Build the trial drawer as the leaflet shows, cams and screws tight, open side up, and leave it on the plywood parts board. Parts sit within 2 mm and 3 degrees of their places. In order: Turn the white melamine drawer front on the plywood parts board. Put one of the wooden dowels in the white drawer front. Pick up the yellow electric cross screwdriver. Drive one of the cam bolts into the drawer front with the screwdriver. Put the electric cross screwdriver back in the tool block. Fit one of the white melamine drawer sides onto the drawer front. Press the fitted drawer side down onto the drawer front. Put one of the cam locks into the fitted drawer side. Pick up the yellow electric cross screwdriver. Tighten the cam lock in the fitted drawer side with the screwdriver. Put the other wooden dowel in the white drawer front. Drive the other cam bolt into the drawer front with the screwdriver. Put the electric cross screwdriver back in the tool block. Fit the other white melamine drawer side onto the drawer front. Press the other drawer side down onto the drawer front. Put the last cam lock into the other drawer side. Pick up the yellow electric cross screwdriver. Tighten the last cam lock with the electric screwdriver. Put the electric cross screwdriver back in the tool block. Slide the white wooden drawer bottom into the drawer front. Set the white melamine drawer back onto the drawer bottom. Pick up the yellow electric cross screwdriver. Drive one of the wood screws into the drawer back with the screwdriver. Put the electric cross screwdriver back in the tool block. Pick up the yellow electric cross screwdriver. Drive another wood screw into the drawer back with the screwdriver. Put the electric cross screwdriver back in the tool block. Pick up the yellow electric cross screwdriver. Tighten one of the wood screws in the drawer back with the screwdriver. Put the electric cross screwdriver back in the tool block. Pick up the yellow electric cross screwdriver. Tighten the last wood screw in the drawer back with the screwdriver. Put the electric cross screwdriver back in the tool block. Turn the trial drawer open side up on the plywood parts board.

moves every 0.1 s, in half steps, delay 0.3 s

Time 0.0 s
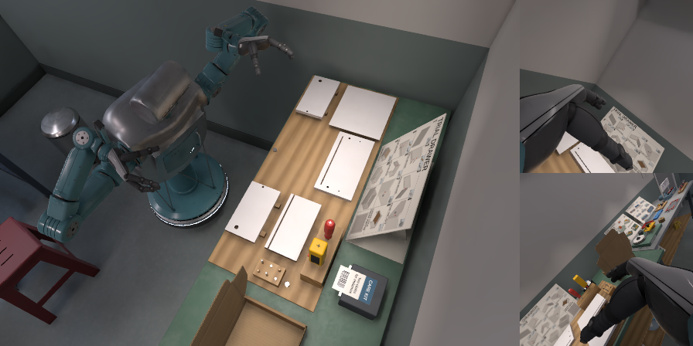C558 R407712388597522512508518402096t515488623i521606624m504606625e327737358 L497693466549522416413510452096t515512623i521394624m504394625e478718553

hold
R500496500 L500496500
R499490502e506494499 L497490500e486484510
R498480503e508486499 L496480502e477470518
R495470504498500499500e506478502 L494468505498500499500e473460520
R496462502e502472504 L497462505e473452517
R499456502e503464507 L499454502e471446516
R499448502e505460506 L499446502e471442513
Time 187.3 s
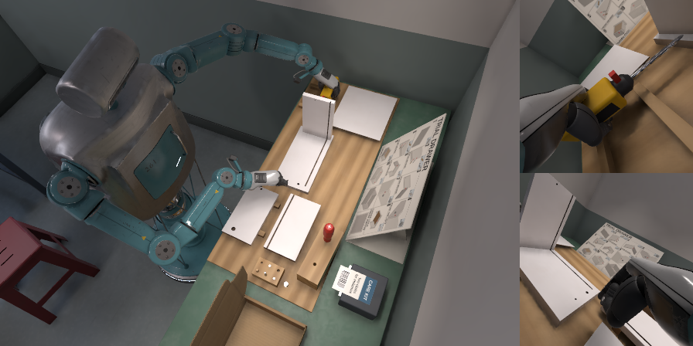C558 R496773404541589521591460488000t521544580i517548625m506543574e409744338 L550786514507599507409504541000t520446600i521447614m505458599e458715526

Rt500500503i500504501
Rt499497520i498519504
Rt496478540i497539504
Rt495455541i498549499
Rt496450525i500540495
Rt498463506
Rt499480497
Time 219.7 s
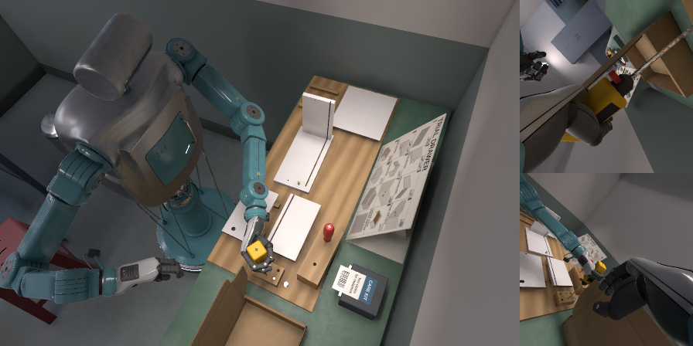C558 R427718311542590509588457520023t515528624i524566625m506566625e326719316 L490735318566503425575504566000t520445600i521447614m505458599e472730442

hold
hold
L502504501
L502506501
hold
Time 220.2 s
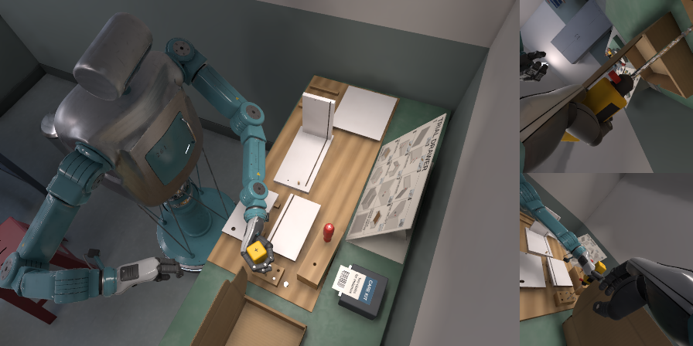C558 R427718311542590509588457520023t515528624i524566625m506566625e326719316 L490735318566503425575504566000t520446600i521447614m505458599e472730442

hold
hold
hold
L500502500
hold
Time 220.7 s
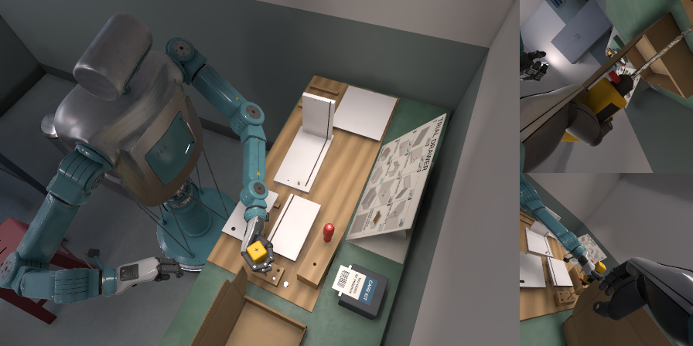C558 R427718311542590509588457520023t515528624i524566625m506566625e326719316 L490735318566504425575505566000t520446600i521447614m505458599e472730442

hold
hold
L500500500
L500498500
L500494500
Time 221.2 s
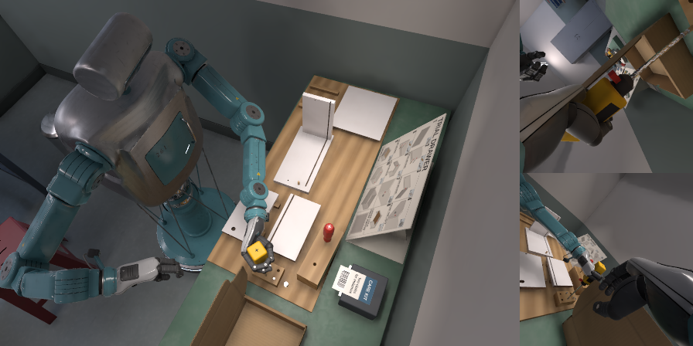C558 R427718311542590509588457520023t515528624i524566625m506566625e326719316 L490736318566504425575504566000t520446600i521447614m505458599e472730442

L500490500
L500486500
L500484500
L500482500
L498480499
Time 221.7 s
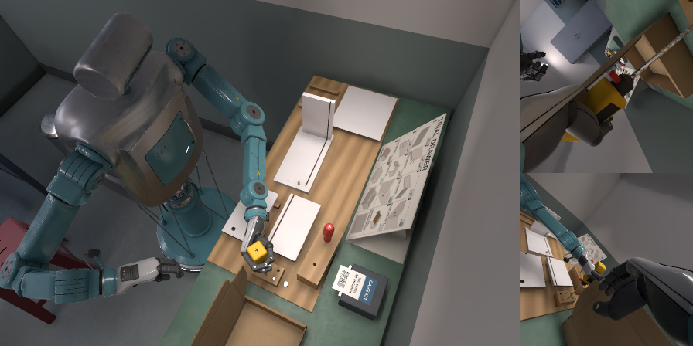C558 R427718311542590509588457520023t515528624i524566625m506566625e326719316 L490735318566504425575504566000t520446600i521447614m505458599e472730442

L497474500
L499470502
L499470502
L498474499
L500484500
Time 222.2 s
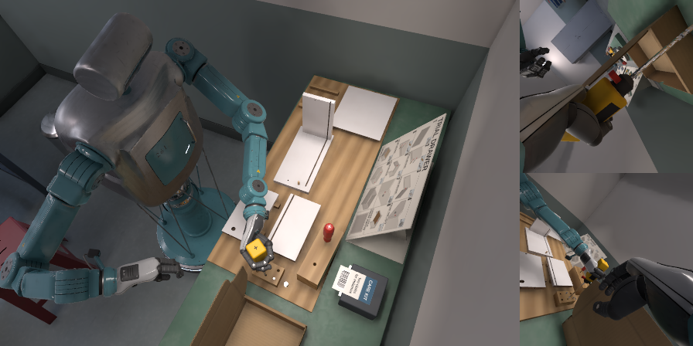C558 R427718311542590509588457520023t515528624i524566625m506566625e326719316 L490730318566503425575504566000t520445600i521447614m505458599e474727442

hold
hold
hold
L500488500
L500478507500498500500
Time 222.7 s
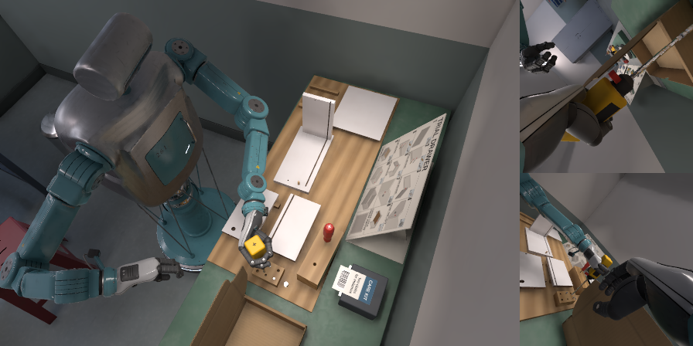C558 R427718311542590509588457520023t515528624i524566625m506566625e326719316 L490725318566503425575504566000t520445600i521447614m505458599e476723442

L506484543502484501500e516516536
L514498586502470501500e512550565
L518506609499462502500e503566576
L520504610500460500500
L519506607500460500500
L521506608500460500500
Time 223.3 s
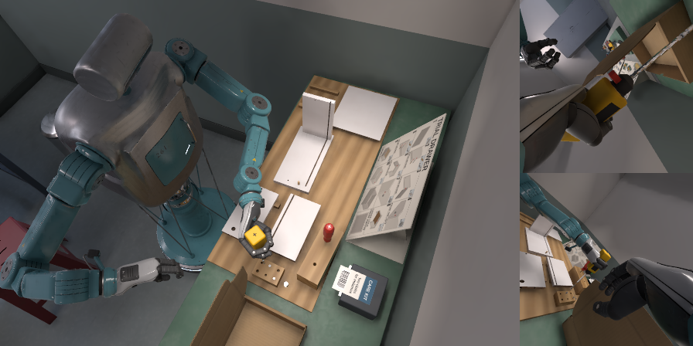C558 R427718311542590509588457520023t515528624i524566625m506566625e326719316 L491723328573504432568504574000t520445600i521447614m505458599e478727449

L520508610500460500500
L520506610500460500500
L519508607500460500500
L521508608500460500500
L521508608500460500500
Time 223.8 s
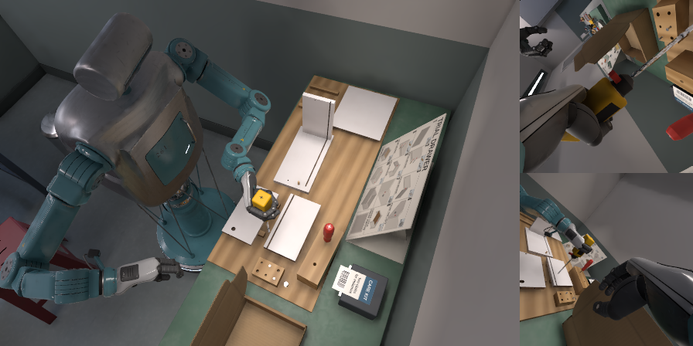C558 R427718311542590509588457520023t515528624i524566625m506566625e326719316 L497725358592503462538504592000t520445600i521447614m505458599e476741466

L523508610500460500500e483520544
L522508607500460500500e485516541
L522508607500458500500e484516540
L522510607500458500500e481514540
L521514601500462500500e483512542
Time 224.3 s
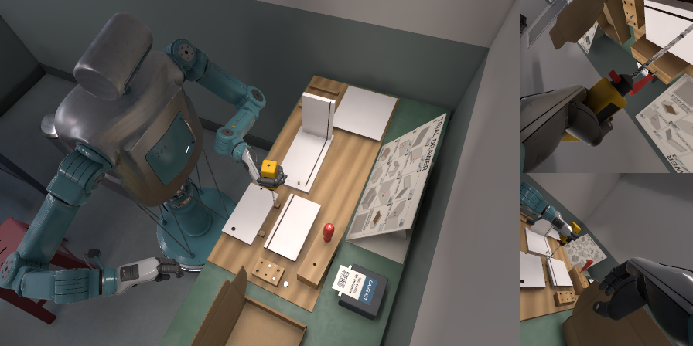C558 R427718311542590509588457520023t515528624i524566625m506566625e326719316 L503727388600503495505504600000t520445600i521447614m505458599e471749480

L517530576502472501500e483512537
L511540547500482503500e482512529
L505530521499490502500e487508515
Le495502504
L498500499500498500500
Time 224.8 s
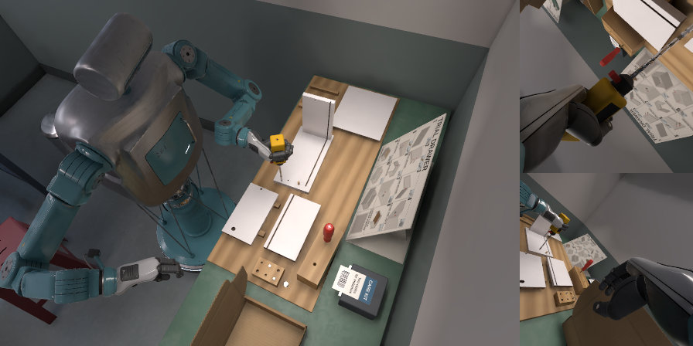C558 R427718311542590509588457520023t515528624i524566625m506566625e326719316 L508731415596503527473504596000t520445600i521447614m505458599e466752492

hold
L500500500
L502500501
L508500503
L515500503
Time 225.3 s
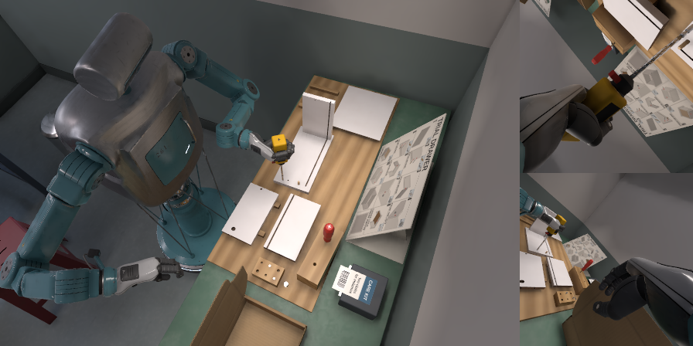C558 R427718311542590509588457520023t515528624i524566625m506566625e326719316 L509735418595503531469504595000t520445600i521447614m505458599e465753493

L518502506497500500500
L518502506
hold
hold
hold
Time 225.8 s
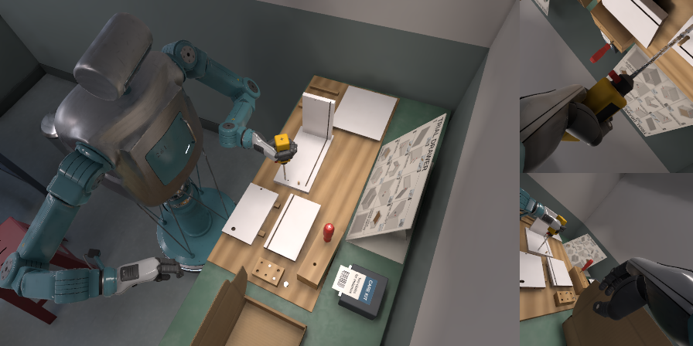C558 R427718311542590509588457520023t515528624i524566625m506566625e326719316 L511735419595503531469505595000t520445600i521447614m505458599e465752495

hold
hold
hold
L500498500500500500500
hold
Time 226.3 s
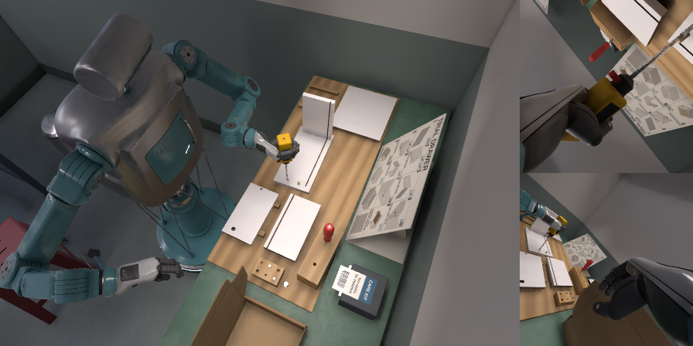C558 R427718311542590509588457520023t515528624i524566625m506566625e326719316 L513736419595503531469505595000t520445600i521447614m505458599e466752496

L498500499
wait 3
L502500501
L503500502
L504502501
L503502500
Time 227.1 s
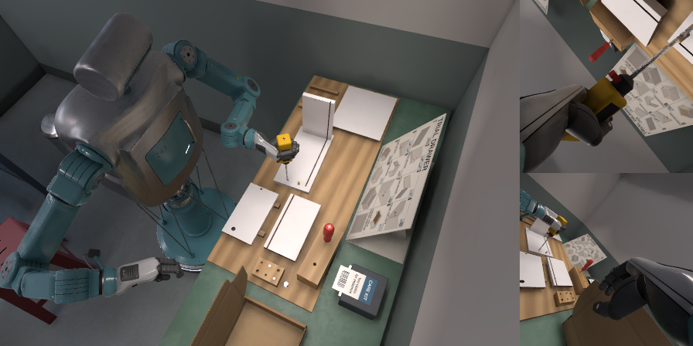C558 R427718311542590509588457520023t515528624i524566625m506566625e326719316 L513736419595503531469505595000t520445600i521447614m505458599e466752495

L501502498
hold
L500502500
L500502500
hold
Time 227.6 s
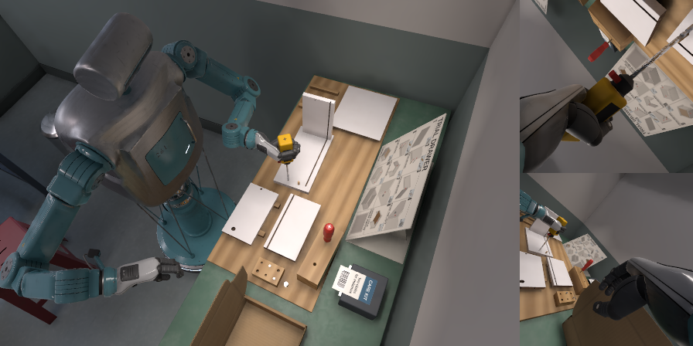C558 R427718311542590509588457520023t515528624i524566625m506566625e326719316 L513736419595503531469505595000t520445600i521447614m505458599e466752496

L500504500
hold
hold
hold
L500500500
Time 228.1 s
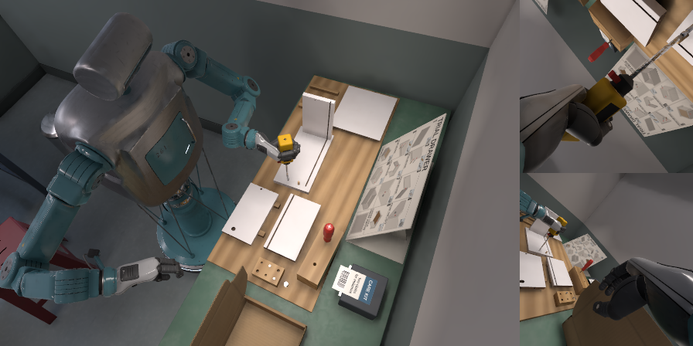C558 R427718311542590509588457520023t515528624i524566625m506566625e326719316 L513737419595503531469505595000t520445600i521447614m505458599e465752496

L501502498
hold
L502504501
L502504501
L502506501
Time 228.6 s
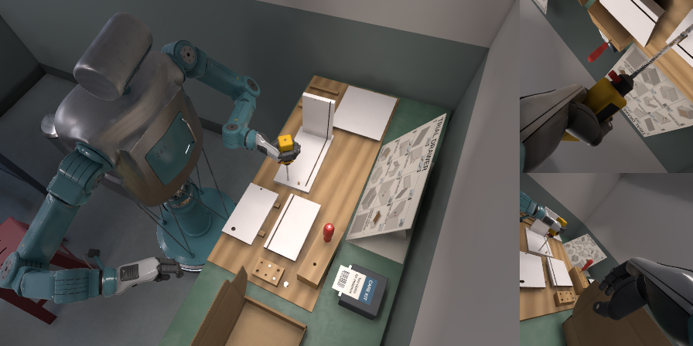C558 R427718311542590509588457520023t515528624i524566625m506566625e326719316 L514737419595503531469505595000t520445600i521447614m505458599e465752496

hold
hold
hold
hold
hold
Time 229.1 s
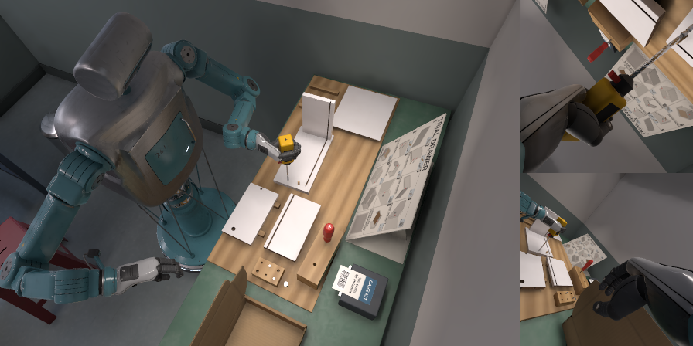C558 R427718311542590509588457520023t515528624i524566625m506566625e326719316 L514737419595503531468505595000t520445600i521447614m505458599e465752496

hold
L500506500
L500508500
hold
hold
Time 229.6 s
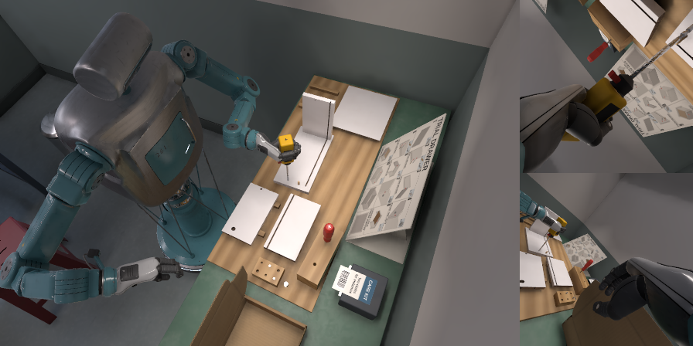C558 R427718311542590509588457520023t515528624i524566625m506566625e326719316 L514737419595504532468505595000t520445600i521447614m505458599e465752496

hold
hold
L498506499
hold
hold
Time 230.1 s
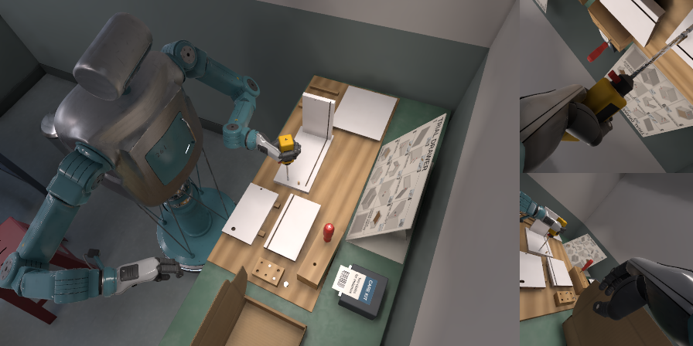C558 R427718311542590509588457520023t515528624i524566625m506566625e326719316 L514738419595504532468506595000t520445600i521447614m505458599e465752496

hold
hold
hold
hold
L500508500
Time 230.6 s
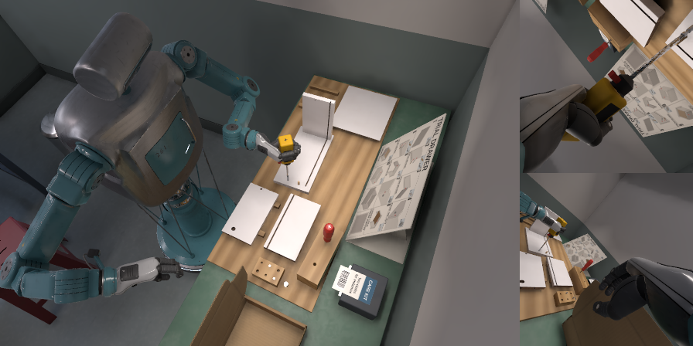C558 R427718311542590509588457520023t515528624i524566625m506566625e326719316 L514738419595504532468505595000t520446600i521447614m505458599e465752496

hold
hold
hold
L500510500
hold
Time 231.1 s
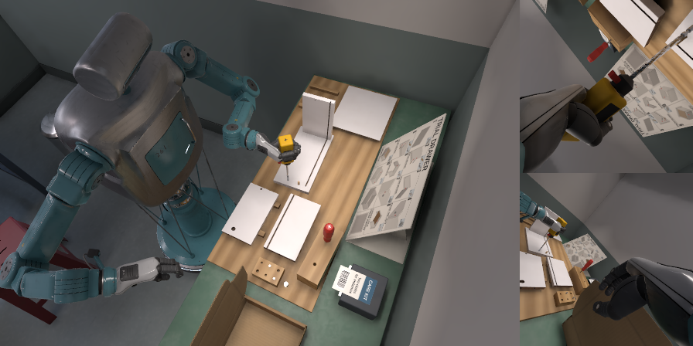C558 R427718311542590509588457520023t515528624i524566625m506566625e326719316 L514738419595504532468506595000t520446600i521447614m505458599e465752496

hold
hold
L500508500
hold
hold
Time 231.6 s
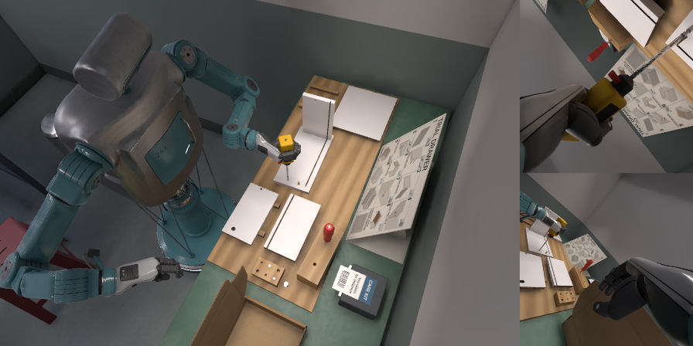C558 R427718311542590509588457520023t515528624i524566625m506566625e326719316 L514738419595504532468506595000t520446600i521447614m505458599e465752496

hold
L501510498
L501514498
L501516498
L501518498
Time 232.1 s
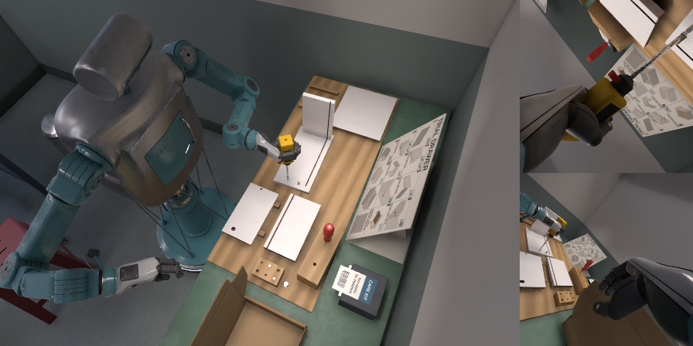C558 R427718311542590509588457520023t515528624i524566625m506566625e326719316 L514738419595504532468506595000t520445600i521447614m505458599e465752496

hold
hold
L500516500
L500516500
hold
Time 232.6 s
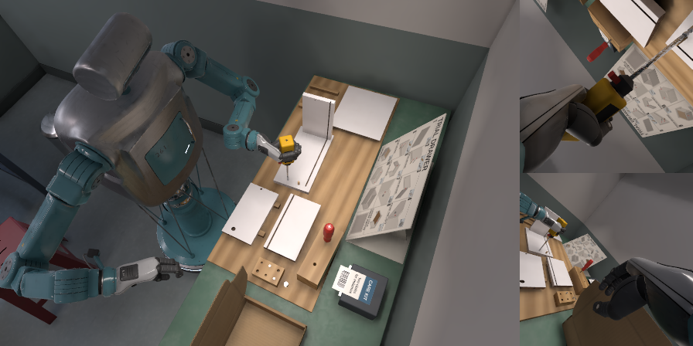C558 R427718311542590509588457520023t515528624i524566625m506566625e326719316 L514738419595504532468506595000t519445600i521447614m505458599e465752496

L500516500
hold
L500516500
hold
hold
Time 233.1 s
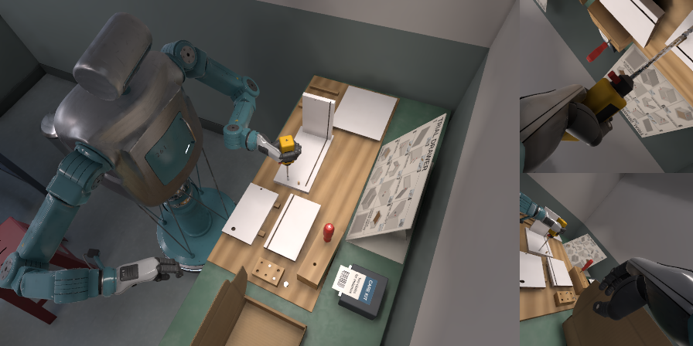C558 R427718311542590509588457520023t515528624i524566625m506566625e326719316 L514738419595504532468506595000t519445600i521447614m505458599e465752496

hold
hold
hold
L500516500
hold
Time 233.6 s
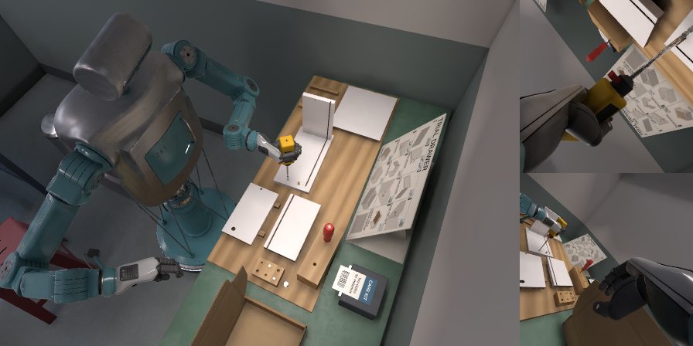C558 R427718311542590509588457520023t515528624i524566625m506566625e326719316 L514739419595504532468506595000t519445600i521447614m505458599e465752496

hold
hold
hold
hold
hold
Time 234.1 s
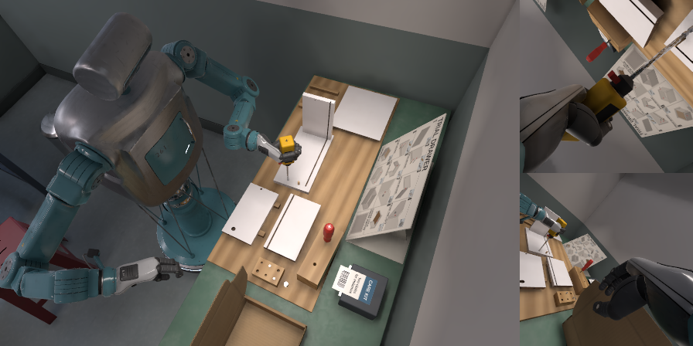C558 R427718311542590509588457520023t515528624i524566625m506566625e326719316 L514739419595504532468506594000t519445600i521447614m505458599e465753496

hold
hold
hold
hold
L500518500
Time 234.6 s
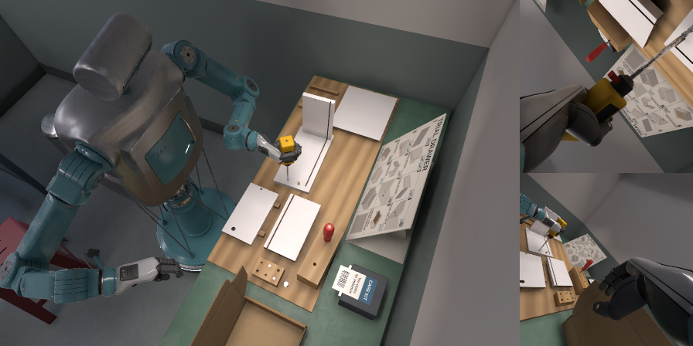C558 R427718311542590509588457520023t515528624i524566625m506566625e326719316 L514739419595504532468506594000t519445600i521447614m505458599e465753496

L500520500
hold
hold
L498520499
L498520499
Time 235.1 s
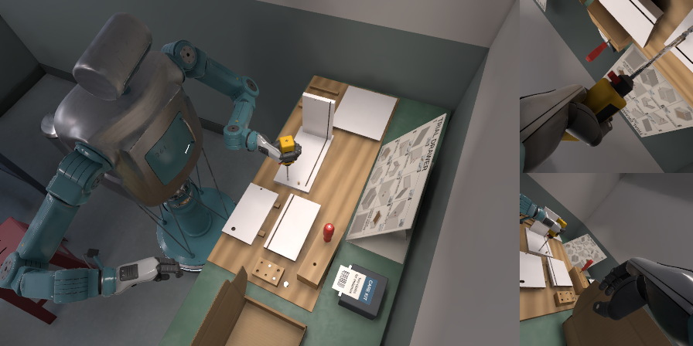C558 R427718311542590509588457520023t515528624i524566625m506566625e326719316 L514739419595504532468507594000t519445600i521447614m505458599e465753496

hold
hold
L500520500
hold
hold
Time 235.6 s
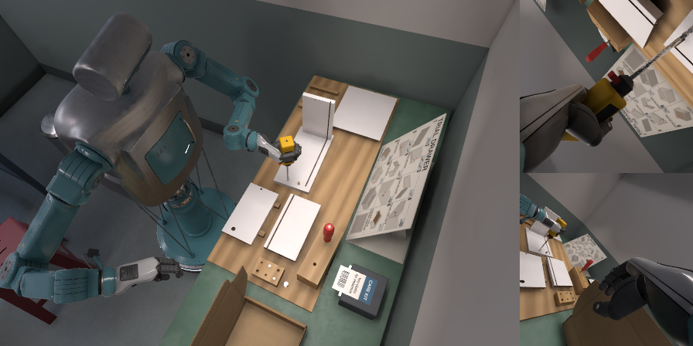C558 R427718311542590509588457520023t515528624i524566625m506566625e326719316 L514739419595505532468507594000t519445600i521447614m505458599e464753496

L498520499
hold
hold
hold
hold
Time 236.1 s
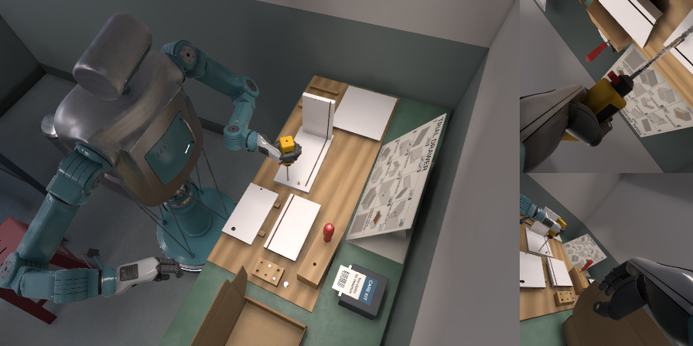C558 R427718311542590509588457520023t515528624i524566625m506566625e326719316 L514740419595505532467507594000t519445600i521447614m505458599e464753496

L500520497
hold
hold
L500520500
hold
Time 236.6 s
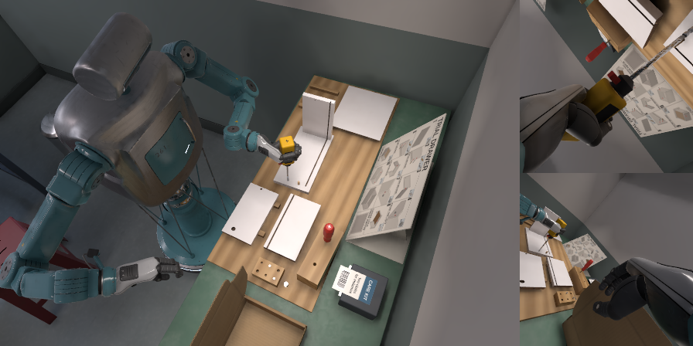C558 R427718311542590509588457520023t515528624i524566625m506566625e326719316 L514740419594504532467507594000t519445600i521448614m505458599e464753496

hold
hold
L496512495
L496504492
L496496492
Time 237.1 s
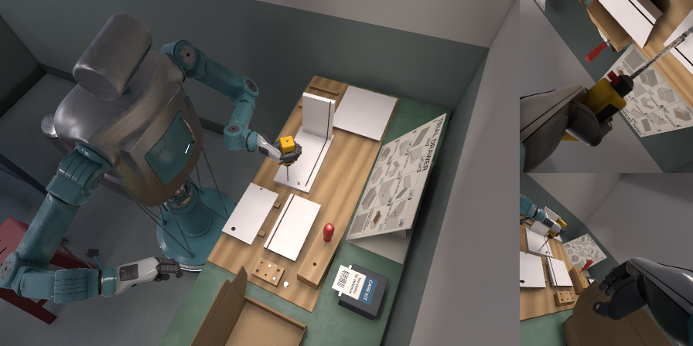C558 R427718311542590509588457520023t515528624i524566625m506566625e326719316 L514740419594505533467507594000t519445600i521448614m505458599e464753496

L498492496
L498484499
L498478499
L500478500
L500482500e511492498
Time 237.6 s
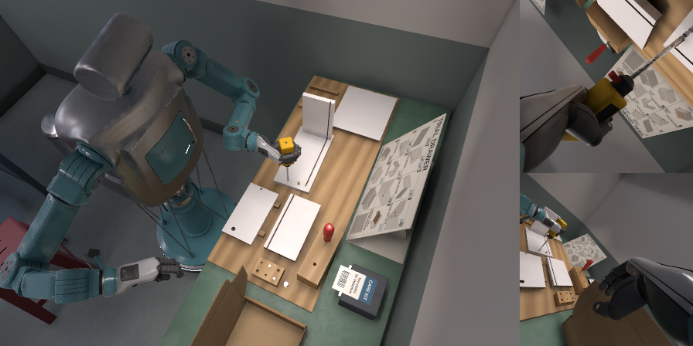C558 R427718311542590509588457520023t515528624i524566625m506566625e326719315 L514739418595503532468504595000t519445600i521448614m505458599e465753495

L500488500
hold
L500500500
hold
hold
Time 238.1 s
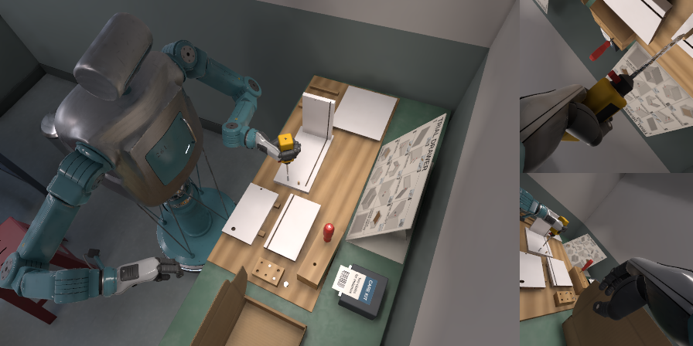C558 R427718311542590509588457520023t515528624i524566625m506566625e326719316 L514734418595503531469505595000t520445600i521448614m505458599e467751494

hold
L500480500
L502462494
L508454461
L513458426499504502500
L519474405499506502500
L519488401500506500500
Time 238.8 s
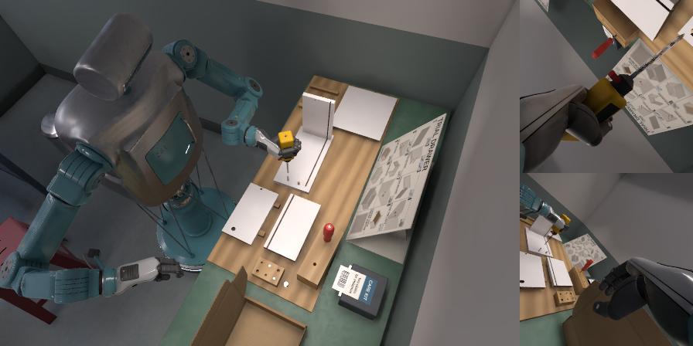C558 R427718311542590509588457520023t515528624i524566625m506566625e326719316 L514729417595503531469505595000t520445600i521448614m505458599e468751493

L519496398500508500500e510480421
L519498398499510502500
L520500399499512502500
L520500399499516502500
L519502401500522500500
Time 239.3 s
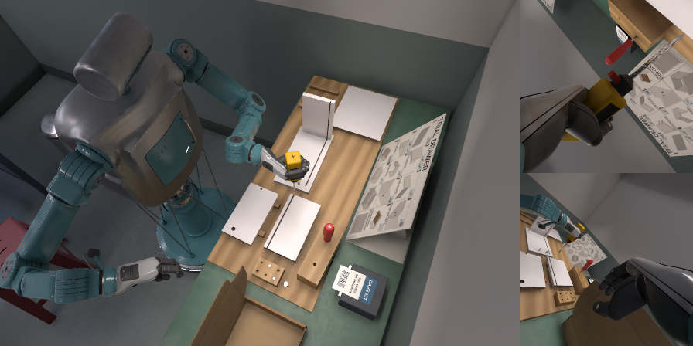C558 R427718311542590509588457520023t515528624i524566625m506566625e326719315 L520725391596502527473505596000t520445600i521448614m505458599e471747471

L518502400500528500500
L518500402500530503500
L518500402500532503500
L518500402499534502500e512454462
L518502402499536502500e520438462
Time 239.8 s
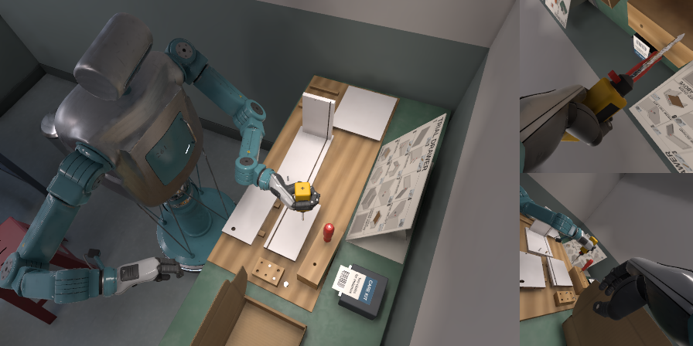C558 R427718311542590509588457520023t515528624i524566625m506566625e326719315 L525725364599502510490505599000t520445600i521448614m505458599e472740454

L519504405499536502500e521426461
L517510411499536502500e510428455
L514524436500528503500e497452463
L508536464500520503500e489480475
L505528486e492494487
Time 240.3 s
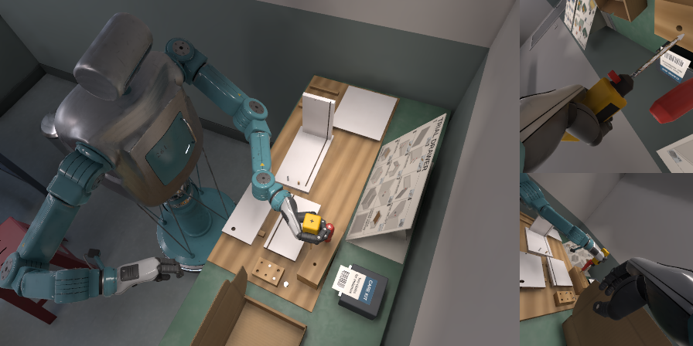C558 R427718311542590509588457520023t515528624i524566625m506566625e326719316 L530725337598502481519505598000t520445600i521448614m505458599e475726442

hold
hold
L500502500502502501500
hold
hold
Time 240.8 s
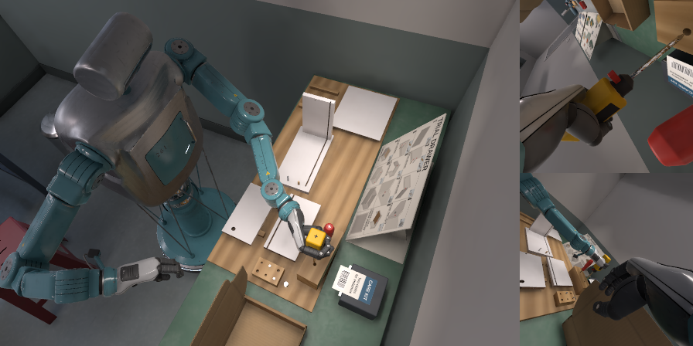C558 R427718311542590509588457520023t515528624i524566625m506566625e326719316 L531730330595502470530506595000t520445600i521448614m505458599e473720436

L502502497
L502506494
L501512496e494496491
L498516499e497498493
L500516500e496498495
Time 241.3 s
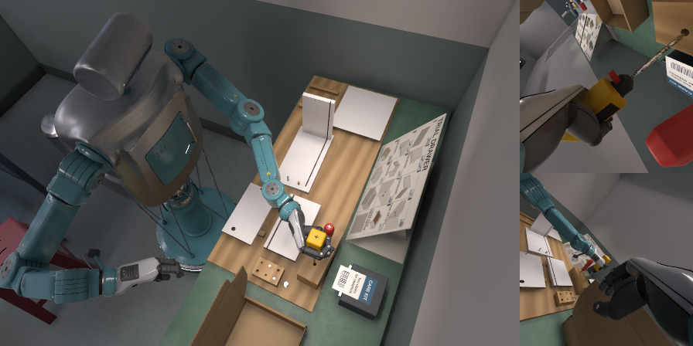C558 R427718311542590509588457520023t515528624i524566625m506566625e326719316 L532731329595502469531505595000t520445600i521448614m505458599e473720436

L500516500e496500495
L500516500e496500495
L500518500e495500494
L500526500e495502494
L500532500e493506495
